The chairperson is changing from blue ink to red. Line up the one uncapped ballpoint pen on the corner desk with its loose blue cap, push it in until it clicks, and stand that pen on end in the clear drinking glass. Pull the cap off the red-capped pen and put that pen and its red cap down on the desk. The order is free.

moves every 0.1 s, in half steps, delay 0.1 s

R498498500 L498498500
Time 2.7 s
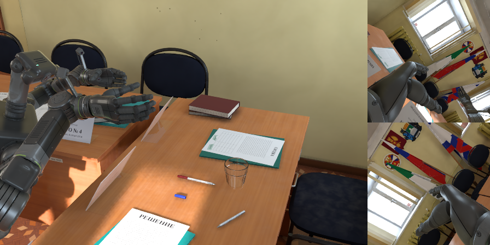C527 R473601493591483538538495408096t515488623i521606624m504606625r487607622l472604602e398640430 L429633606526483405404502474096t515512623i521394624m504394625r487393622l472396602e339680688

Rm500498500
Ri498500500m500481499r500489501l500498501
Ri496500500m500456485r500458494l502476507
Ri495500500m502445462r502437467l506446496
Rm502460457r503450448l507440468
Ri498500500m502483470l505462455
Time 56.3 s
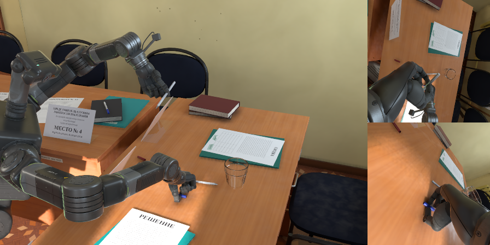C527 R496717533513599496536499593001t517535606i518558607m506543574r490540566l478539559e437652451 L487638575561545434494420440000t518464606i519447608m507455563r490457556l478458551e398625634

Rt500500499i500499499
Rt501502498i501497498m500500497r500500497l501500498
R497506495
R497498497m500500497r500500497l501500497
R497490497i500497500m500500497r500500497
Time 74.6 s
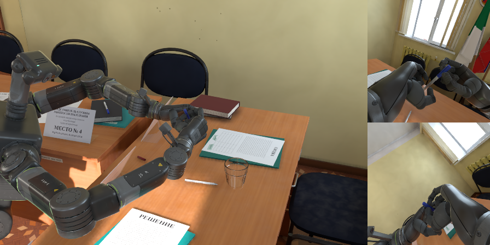C527 R502641543473499596591467525000t517536607i520555608m507545562r490543556l478542550e432657444 L508656544552543426415533460011t517471606i517434608m506457574r490460566l479461559e410648629

R537512491483500498500 L481490523e491490521
R558524510472502497500 L475488533
R573536535463502493500 L468488545
R578544554459502492500t502513493i502489493 L464490553
R574546564459502492500t503516491i503487491 L463494551e476494552
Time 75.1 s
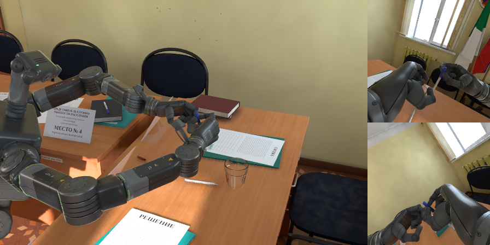C527 R511645543473512596590469529000t518536607i519556607m507545562r490543556l478542550e437651452 L504654549552543426415533460011t517471606i517435608m506457574r490460566l479461559e407647636

R568550565461504493500t503517489i502485489 L466496544
R555548554467504494500t503519488i501483487 L472496534
R534540537478504495500t504521486i504481486 L480496526
R515526519489502497500t504523485i504480485 L487498516
R504512507t503521486i504482487
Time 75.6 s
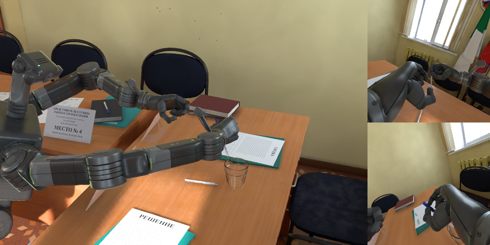C527 R528659557476543587589474537000t518536607i519556607m507545562r490543556l478542550e449644472 L497653560552543426415533460011t517471606i517435608m506457574r490460566l479461559e401646647

Rt503517490i503485490m500501500r500501499
Rt502512493i502489493m500501499l500501499
Rt502511494i502491494
Ri501490494l501500500
Rm500499501r500500501l501499501
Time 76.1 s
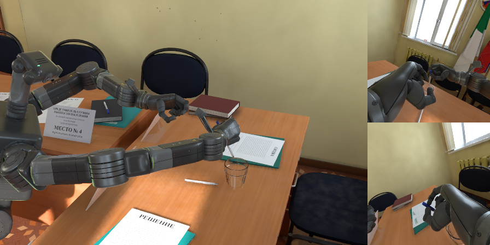C527 R530662558477546586589474538000t518536607i521556608m507546561r490544555l478543550e449644474 L496653561552543426415533460011t517471606i517435608m506457574r490460566l479461559e401646648

R498500500t502509495i499491494
R503512497503500503500t502507497i499493496
R507528494506500509500t502505498i500495497
R511548493509498510500t501505498i501496498
R513560493509498510500t501504498i500497498r500499500
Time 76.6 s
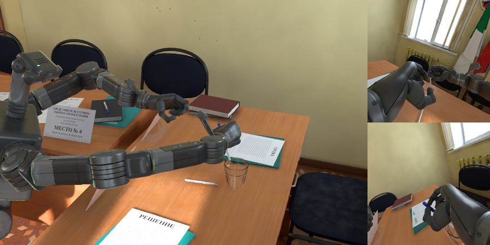C527 R531664558476543587590476537000t519535607i520556608m507545562r490544556l478542551e450646474 L496653561552543426415533460011t517471606i517435608m506457574r490460566l479461559e401646648

R511566493t500504498m500500501r500499501l500500501
R509566494i500498499m500500502
R505560497502500500500t500503498m500499503r500499502l501499502
R503552497m500499503l501499502
R502536500r500499502
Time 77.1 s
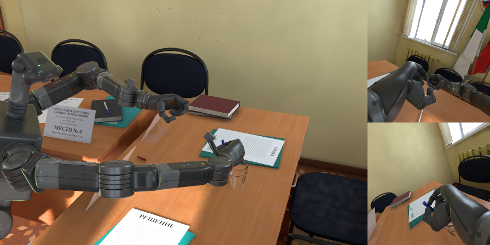C527 R534679556473539588590479537000t518536607i519556608m507545564r490543557l478542552e453657477 L496653561552543426415533460011t517471606i517435608m506457574r490460566l479461559e401646648

R498522500i500498499m500500502l500500502
R496510501r500500502
hold
Rt500502499
hold
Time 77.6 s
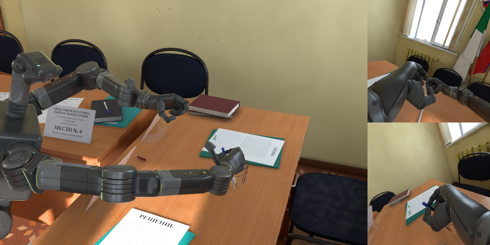C527 R534687556473538588590478537000t518536606i519556608m507544567r490542560l478541554e454660477 L496653561552543426415533460011t517471606i517435608m506457574r490460566l479461559e401646648

Rm500500501
Rt500501500i500499500
Rt500501500i500499500m500500499
Rt500499500i500501500m500500499
Rt500498500i500502500
Rt500497500i500503500
Rt500497500i499503500
Rt500492500i499509499m500500503r500500502l500500501
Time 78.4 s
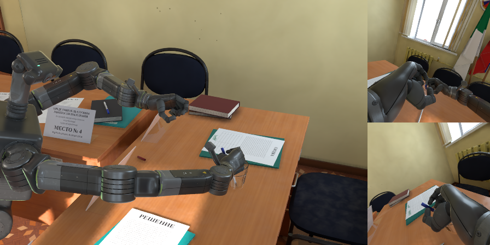C527 R534687556473538588590478537003t518533606i518559608m507544567r490542560l478541555e454660477 L496653561552543426415533460011t517471606i517435608m506457574r490460566l479461559e401646648

Rt499492500i499510500m500500505r500498503l500500502
Rm500500506r500498503
Rr500499503l500500502
hold
Rm499500501r500500502
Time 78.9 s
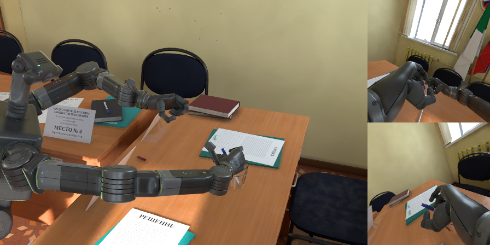C527 R534687556473538588590478537017t517525606i517569608m507544573r490540564l478541557e454660477 L496653561552543426415533460011t517471606i517435608m506457574r490460566l479461559e401646648

Rl501498502
hold
Rl500499501
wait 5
R498490499
R499480494
R501466487
R503454479
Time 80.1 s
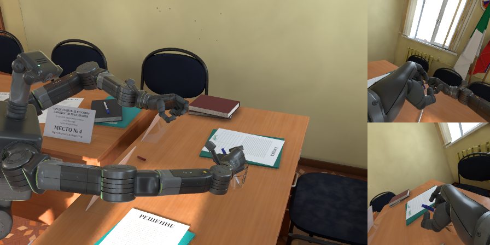C527 R535685555473538588590478537017t517524606i517569608m506544574r490540566l478539559e454659477 L496654561552543426415533460011t517471606i517435608m506457574r490460566l479461559e401646648

R507442469
R509436461
R511430454
R511430454
R509440461
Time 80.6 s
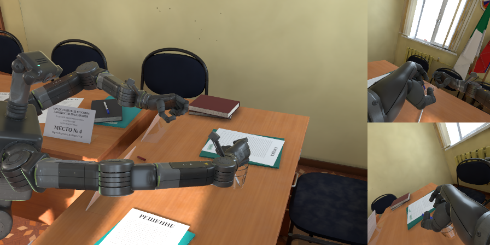C527 R537672547473538589590478537017t517524606i517570608m506544574r490540566l478539559e453654477 L496653561552543426415533460011t517471606i517435608m506457574r490460566l479461559e401646648

R505454470
R502472483
R499484494
hold
hold
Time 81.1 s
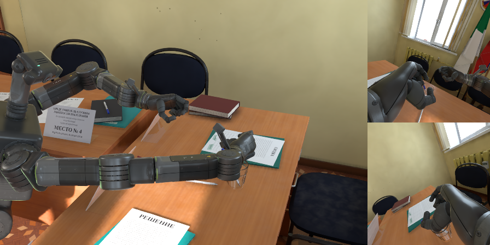C527 R539663540473538588590479537017t517524606i517570608m506544574r490540566l478539559e453651479 L496654561552543426415533460011t517471606i517435608m506457574r490460566l479461559e401646648

R496496499
hold
hold
hold
hold
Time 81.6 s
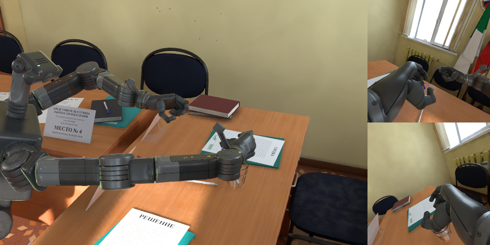C527 R539663540473538588590478537017t517524606i517570608m506544574r490540566l478539559e453651479 L496653561552543426415533460011t517471606i517435608m506457574r490460566l479461559e401646648

hold
hold
hold
hold
hold
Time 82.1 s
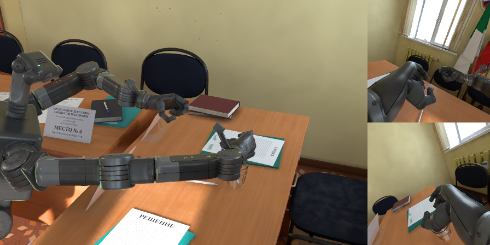C527 R539663540473538588590478537017t517524606i517570608m506544574r490540566l478539559e453651479 L496653561552543426415533460011t517471606i517435608m506457574r490460566l479461559e401646648

done
